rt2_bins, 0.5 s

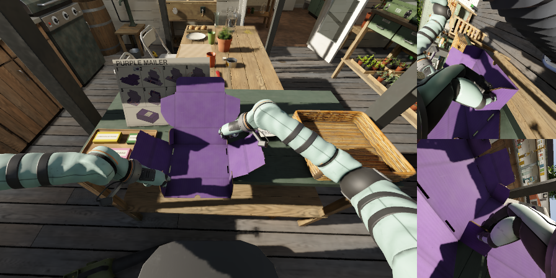R 534 -74 94, 38 0 -93, 0 100 0, 0, tips 13 34 104, 18 43 104, 3 43 105. L 345 155 79, 24 0 -97, -1 100 0, 0, tips 14 -32 104, 19 -42 105, 4 -42 105. Base. Head 0 45. Camera 131 1 578, 63 0 -78, 0 -100 0

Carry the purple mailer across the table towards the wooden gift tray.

0 130 128 112 128 129 129 255 128 128 128 128 128 128 128 128 128 130 129 113 128 127 129 255 128 128 128 128 128 128 128 128 128 128 128 128 128 128
